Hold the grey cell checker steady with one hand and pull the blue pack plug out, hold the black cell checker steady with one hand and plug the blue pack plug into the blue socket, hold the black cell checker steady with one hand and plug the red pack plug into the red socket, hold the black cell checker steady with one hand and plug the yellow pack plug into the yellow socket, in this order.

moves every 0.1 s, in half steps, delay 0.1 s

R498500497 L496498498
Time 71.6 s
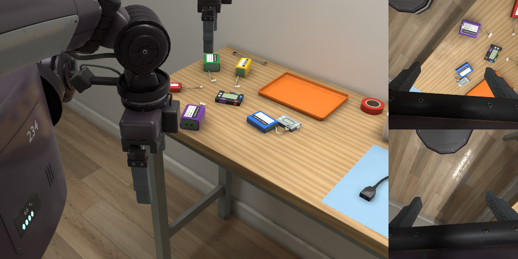C537 R483609369500600500511500599110e452527297 L509600470500600500511500599110e433533464

R499504498 L496504498
R497516500e502518503 L499516498e504518499
R496534498e501536502 L499532498e504536499
R498546497e501544502 L499544498e504546502
R499548498e504544502 L498548497e504546505
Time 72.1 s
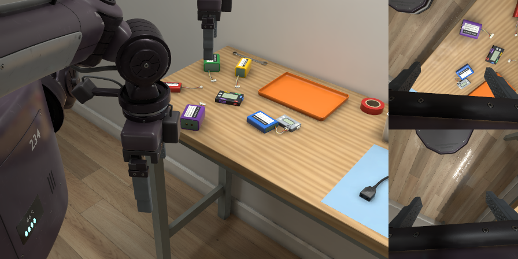C537 R483614369500600500511500599110e452531297 L509605470500600500511500599110e433537464

R497544500e504544502 L496544498e502544503
R496542498e504542502 L496540498e503542500
R496536498e500540503 L496534498e503538498
R498522497e494532502 L498522497e506530491
hold
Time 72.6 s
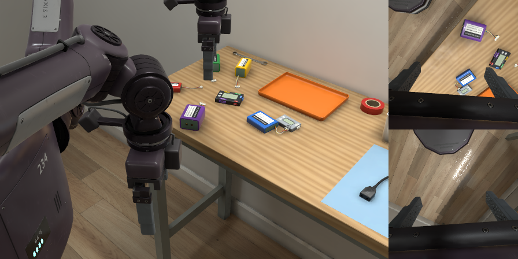C537 R483626369500600500511500599110e452544297 L509617470500600500511500599110e433550464

hold
hold
L497500500
hold
L498502501500506500500
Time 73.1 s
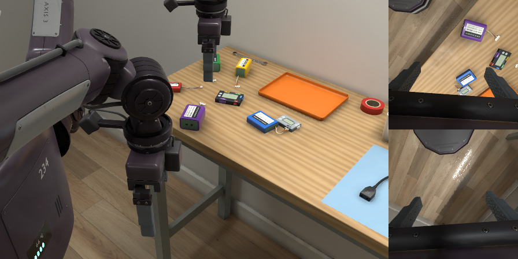C537 R483626369500600500511500599110e452544297 L509617470500600500511500599110e433550464

L500506507500518500500e502492486
L502512516500538500460e503486480
L506520525500560500460e509492488
L509528536502578499460
L511534542500588497461e517510510
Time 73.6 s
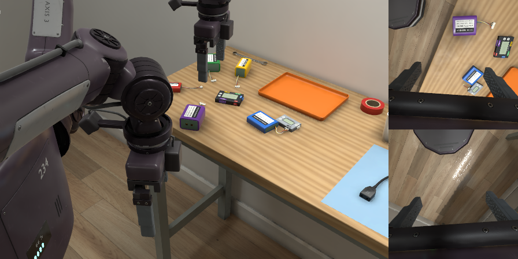C537 R483626369500600500511500599110e452544297 L510621474499600500546500589100e434548461

L509534543499594498500e520518520
L509534543500594500500e523520525
L509534543502594499500e525520524
L511536542502596499500e523518518
L511538542502596499500e526522518
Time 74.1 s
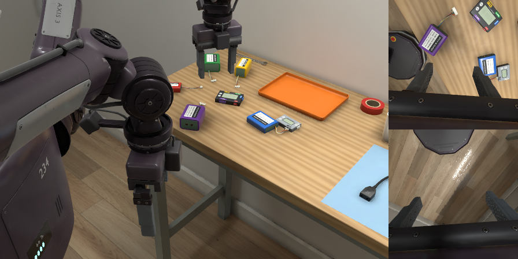C537 R483626369500600500511500599110e452544297 L514631487500600500598500521068e439552466

L511538542502596499500e526520518
L510538544502594499500e527522517
L510538544499594498500e527526520
L509540543499596498500e531522512
L509542543502596499500
